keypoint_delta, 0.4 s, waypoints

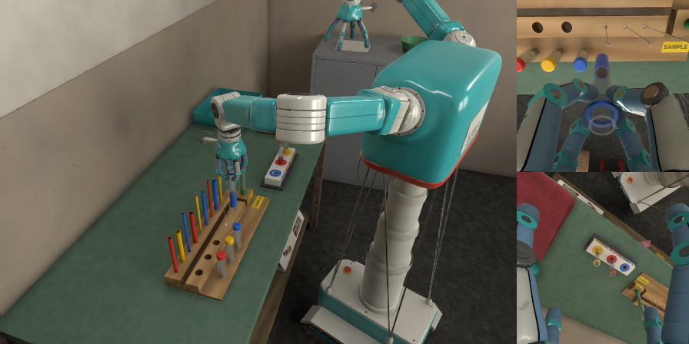R 302 426 1352, 0 100 0, -47 0 -88, 126, tips 0 -73 123, 72 0 123, 0 72 123, -72 0 123. L -79 653 881, 1 100 0, -44 0 90, 13, tips 0 13 121, 14 0 121, 0 -13 121, -12 0 122. Base. Camera 903, 0 59 81, 100 1 0

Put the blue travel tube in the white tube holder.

R500500500 L556498627510498502499500525t500481488i471500480m500527481r528500479 B500500500
